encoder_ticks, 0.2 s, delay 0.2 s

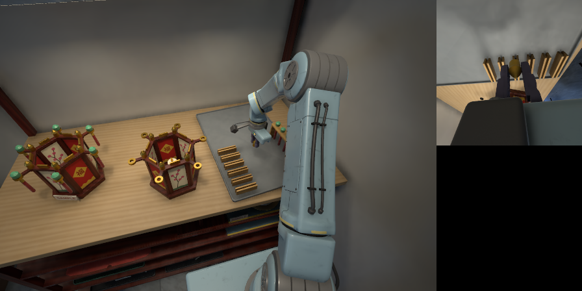R joints 25 44 14 96 -28 48 65, 587 -141 124, 0 0 -100, -98 -18 0, 19. Torso joints 578. Base. Camera 18 164 747, 67 -18 -72, -25 -97 0
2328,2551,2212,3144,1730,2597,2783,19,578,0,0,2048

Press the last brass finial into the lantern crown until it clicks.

2240,2488,2233,3154,1726,2661,2859,0,579,0,0,2048
